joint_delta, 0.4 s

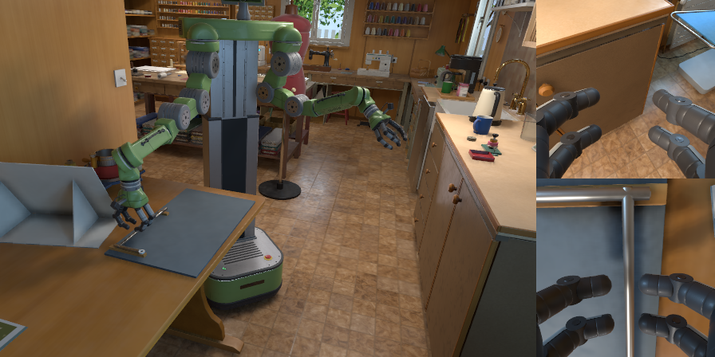R joints 40 35 35 16 32 -104 125, 514 -565 44, 0 0 -100, -68 -74 0, 20, tips 18 -18 131, 18 18 130, -18 18 130, -18 -18 131. L joints 28 -32 96 49 29 -69 97, 606 437 276, 78 25 -57, 30 -95 -1, 45, tips 18 30 147, 18 -30 147, -18 -30 146, -18 30 146. Torso joints 691. Base. Camera 1647 -646 706, -82 41 -40, 43 90 5

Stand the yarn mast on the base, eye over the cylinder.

R503526436498476553475501t500500500i500501500m500500500r500500500 L500500500500500500500499t500500500i500501500m500500500
